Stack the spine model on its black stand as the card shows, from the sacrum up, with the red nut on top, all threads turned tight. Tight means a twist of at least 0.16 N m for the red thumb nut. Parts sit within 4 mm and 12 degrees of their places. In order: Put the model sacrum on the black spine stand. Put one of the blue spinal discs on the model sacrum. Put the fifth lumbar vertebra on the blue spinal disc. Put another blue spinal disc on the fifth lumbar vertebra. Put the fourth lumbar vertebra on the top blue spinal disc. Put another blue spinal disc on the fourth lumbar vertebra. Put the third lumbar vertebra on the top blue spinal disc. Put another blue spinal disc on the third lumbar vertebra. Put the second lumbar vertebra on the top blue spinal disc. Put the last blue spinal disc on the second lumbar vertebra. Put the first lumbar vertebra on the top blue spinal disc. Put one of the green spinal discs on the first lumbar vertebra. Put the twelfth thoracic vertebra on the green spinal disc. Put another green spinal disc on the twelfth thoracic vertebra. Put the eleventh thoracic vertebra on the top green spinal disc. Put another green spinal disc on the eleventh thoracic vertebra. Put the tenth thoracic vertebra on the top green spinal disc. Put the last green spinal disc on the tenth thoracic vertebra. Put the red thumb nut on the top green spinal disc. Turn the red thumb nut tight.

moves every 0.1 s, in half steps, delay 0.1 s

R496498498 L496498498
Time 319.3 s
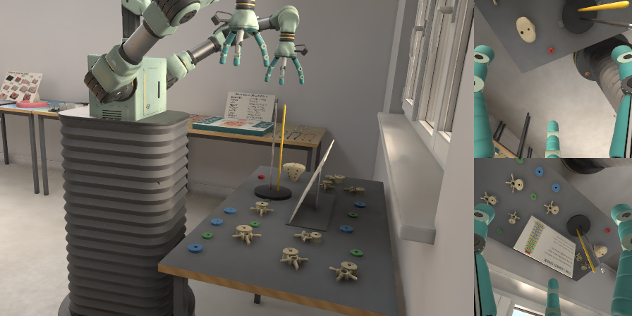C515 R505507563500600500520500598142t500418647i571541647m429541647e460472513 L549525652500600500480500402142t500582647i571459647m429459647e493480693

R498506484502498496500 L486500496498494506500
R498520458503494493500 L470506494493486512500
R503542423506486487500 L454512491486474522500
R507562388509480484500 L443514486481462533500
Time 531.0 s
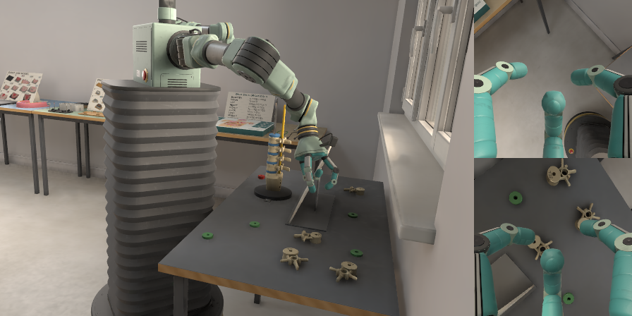C515 R560593510513587453401511494049t500468637i539523647m518489595e511505493 L510525749544580539583480447048t500532639i538478646m518511595e421477757

R428600415515566506500
R440588431512556503500
R454572450508544501500
R471550470506530501500
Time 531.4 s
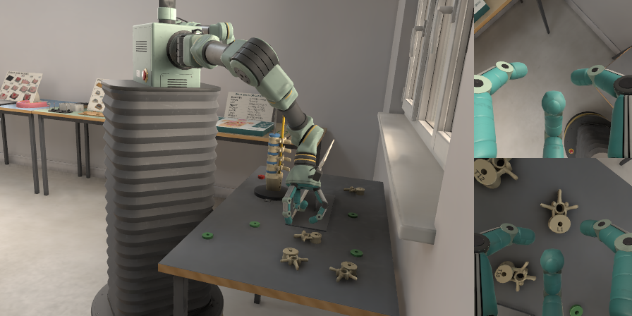C515 R548611495491591459406505533049t500468637i539523647m518489595e511506493 L510525749544580539583480447048t500532639i538478646m518511595e421477757

R482534486504520500500
R492518494e511508511
Re506506507
R497500501
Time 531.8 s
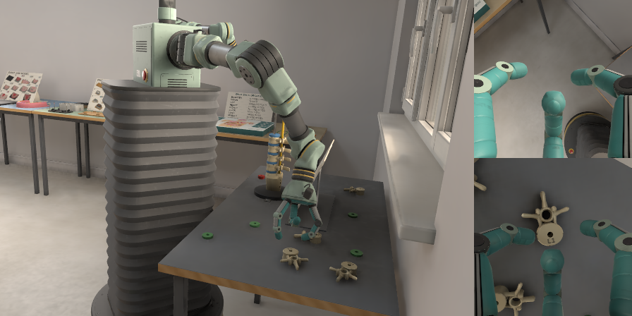C515 R544619491485592464412504546049t500468637i539523647m518489595e514507495 L511525749544581539583480447048t500532639i538478646m518511595e421477757

R497496501500500500500
hold
hold
R500516504t500499502
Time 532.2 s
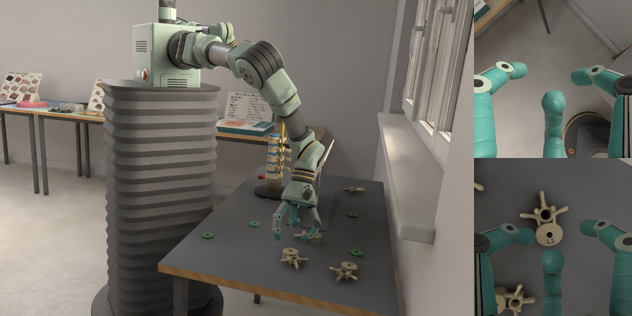C515 R544619491485592464412504547049t500468637i539523647m518489595e514508495 L510525749544580540583480447048t500532639i538478646m518511595e421477757

R501536509
R500552511500498500500t500499501e542530533
R500554511e535536530
R499546508
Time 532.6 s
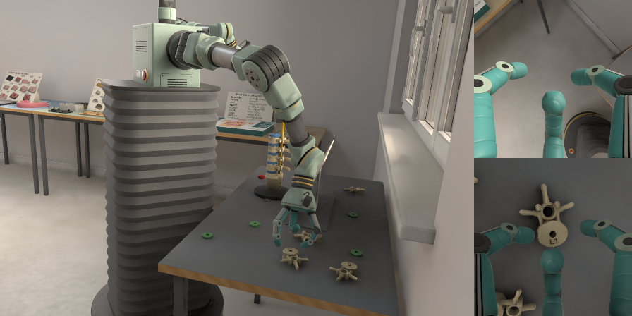C515 R544625493485592464411504546050t500467638i539523647m518489595e519510498 L510525749544580539583480447048t500532639i538478646m518511595e421477757

R497536503
R497522501
R497514501
R497506501
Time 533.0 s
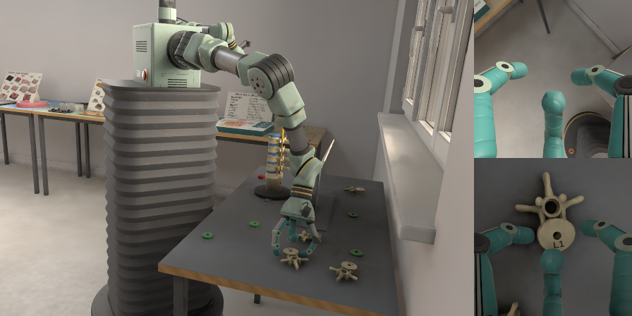C515 R544632493485592464411504546050t500467638i539523647m518489595e522515502 L511525749544580540583480447048t500532639i538478646m518511595e421477757

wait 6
R499496502
hold
hold
hold
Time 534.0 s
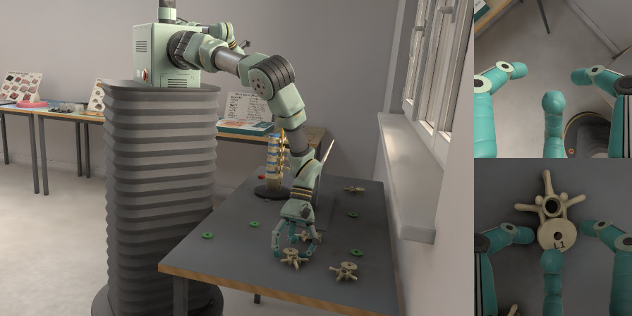C515 R544632494485592464411504546050t500467638i539523647m518489595e523515502 L510525749544580540583480447048t500532639i538478646m518511595e421477757

Rt500498501i492495500
Rt500508499i490494500
Ri490494500
Ri490494500
Rt500505498i490494499
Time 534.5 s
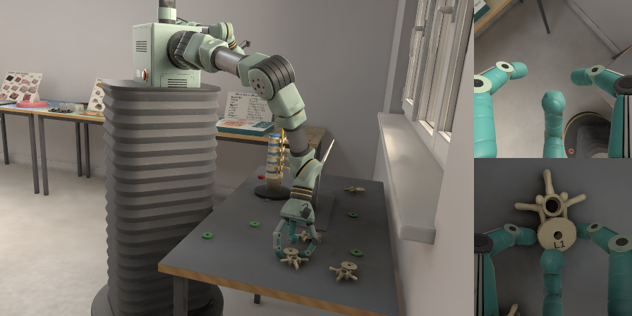C515 R544632494485592464411504546040t500472638i531518647m518489595e523515502 L511525749544580540583480447048t500532639i538478646m518511595e421477757

Rt500506497i490493499
Ri490492498
Rt500506497
Rt500505497
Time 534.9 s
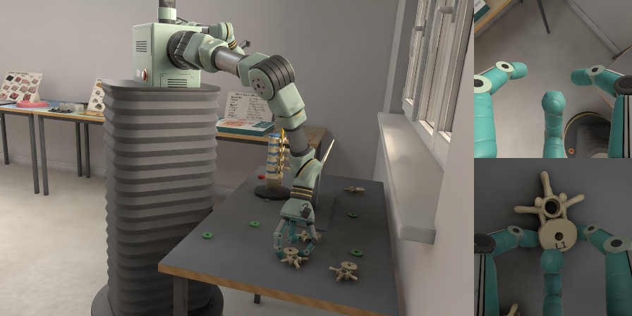C515 R544632494485592464411504546037t500474637i528518648m518489595e523515502 L510525749544580539583480447048t500532639i538478646m518511595e421477757

hold
hold
R497478501
R497458503
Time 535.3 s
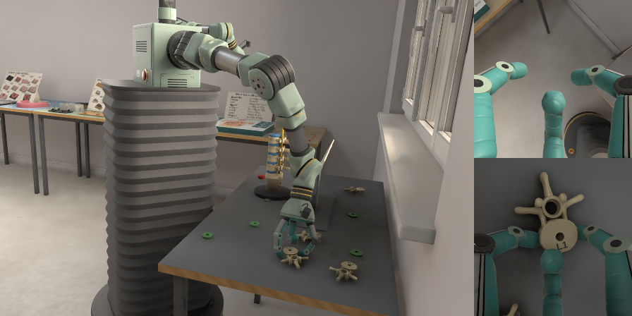C515 R544632494485592464411504546037t500475636i528518649m518489595e523515502 L510525749544580539583480447048t500532639i538478646m518511595e421477757

R500432515
R501416533500498500500
R502406566500494500500
R502402597499492502500
